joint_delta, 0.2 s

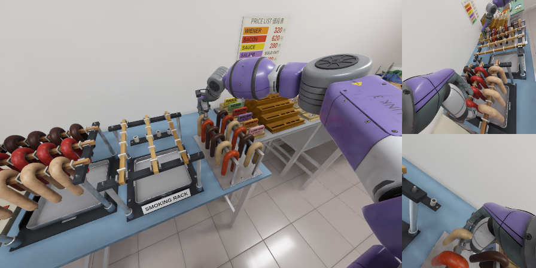R joints 126 39 -113 69 83 -46 36, 686 -252 958, -3 0 -100, 100 1 -3, 21, tips 15 28 125, 24 65 125, 7 64 126, -10 40 66. L joints 129 75 -81 80 112 -81 -37, 508 404 1118, 0 0 -100, -71 71 0, 30, tips 15 -24 125, 24 -69 125, 6 -69 125, -10 -40 66. Torso joints 423. Base. Camera 168 -31 1314, 71 -28 -64, -37 -93 0

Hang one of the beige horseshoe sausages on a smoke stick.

R500500500500500500500493t500502500i500496500m500496500r500500499 Lt500500500i500501500m500500500r500500500 B500500500
